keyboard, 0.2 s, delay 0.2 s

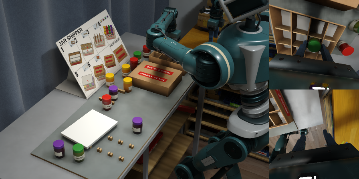R 417 995 1889, 0 100 0, 51 0 86, 60. L 176 1035 1828, 1 100 0, -86 0 50, 47. Base. Camera 1120, 0 58 82, 100 0 0

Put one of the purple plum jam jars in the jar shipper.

L> a12 r32 s17
